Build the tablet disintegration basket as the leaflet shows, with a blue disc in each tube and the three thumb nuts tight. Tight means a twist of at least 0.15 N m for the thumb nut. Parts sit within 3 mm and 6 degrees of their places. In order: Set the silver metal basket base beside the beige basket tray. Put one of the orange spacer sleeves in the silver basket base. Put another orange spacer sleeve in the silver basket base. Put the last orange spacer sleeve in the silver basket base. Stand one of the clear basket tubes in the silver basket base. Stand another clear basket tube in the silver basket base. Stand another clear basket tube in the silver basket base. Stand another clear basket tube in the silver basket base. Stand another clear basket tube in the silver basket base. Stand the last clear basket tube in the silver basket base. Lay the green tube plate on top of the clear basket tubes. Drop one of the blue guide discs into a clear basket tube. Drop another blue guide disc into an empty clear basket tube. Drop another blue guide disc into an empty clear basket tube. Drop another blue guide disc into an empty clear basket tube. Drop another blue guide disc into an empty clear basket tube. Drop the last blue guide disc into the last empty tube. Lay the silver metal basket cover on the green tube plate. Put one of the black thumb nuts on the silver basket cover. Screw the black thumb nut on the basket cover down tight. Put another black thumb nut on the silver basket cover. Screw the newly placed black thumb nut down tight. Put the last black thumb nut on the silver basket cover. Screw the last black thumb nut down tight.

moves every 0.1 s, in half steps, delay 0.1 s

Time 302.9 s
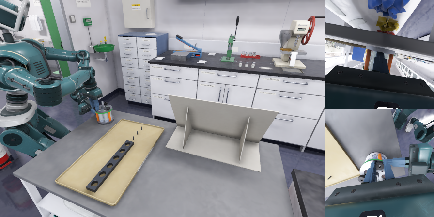C529 R404623477500600500415500552022e396563403 L405639487577539450555499584000e363570572

R504502503500530500500
R504502503500548500500e502498504
R505502502500558500500
R505502502502552499500
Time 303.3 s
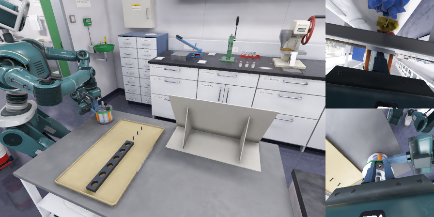C529 R404623477500600499431500573022e396563403 L405639487577539450555499584000e363570572

R505502502502536499500
R503502501500518500500
hold
hold
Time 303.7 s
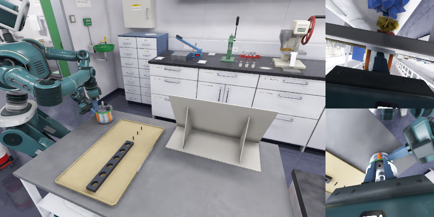C529 R404623478500600500449500586021e396564403 L405639487577539450555499584000e363570572

R502502499500514500500
R502502499500532500500
R502502499500548500500
R502502499500558500500
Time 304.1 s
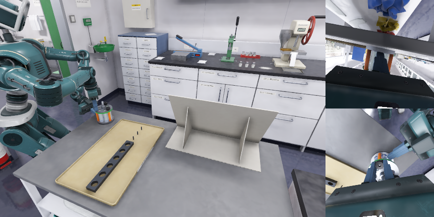C529 R404623478500600500462500593021e396564403 L405639487577539450555499584000e363570572

R502502499500552500500e501496502
R503502501500538500500
R503502501500520500500
hold
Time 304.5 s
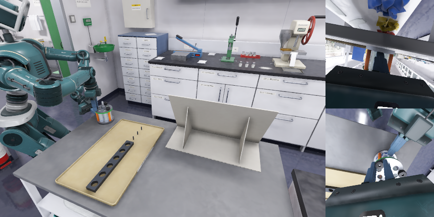C529 R404623477500600500494500600021e396564403 L405639487577539450555499584000e363570572

R503502501500504500500
hold
hold
R503502501500502500515
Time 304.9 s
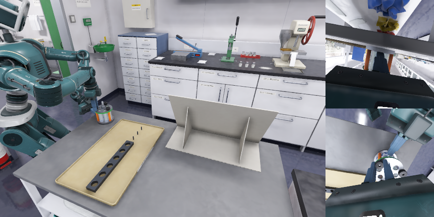C529 R404623477500600500495500600021e396564403 L405639487577539450555499584000e363570572

R503502501500502500511
hold
hold
R502500499 L496520502
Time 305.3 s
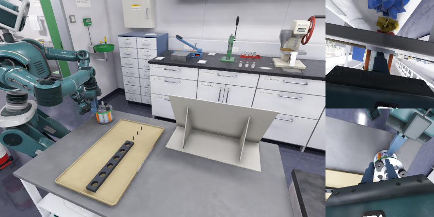C529 R405623478501600500496500600032e396564403 L405639487577539450555499584000e363570572

R502488499 L492508506e496504513
R502472499 L485490510e492498529
R500450500 L472472519e491486536
R498430501 L458458528e492470538
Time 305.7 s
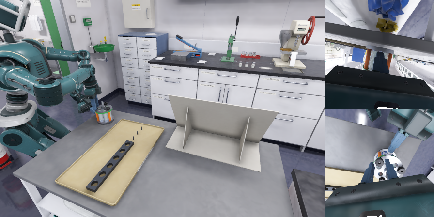C529 R405619477500600500496500600032e396563403 L403638489576541450555500583000e362571575

R495422498 L452460533
R489424497 L450460534
R472432489 L450460534
R456440484 L452462533
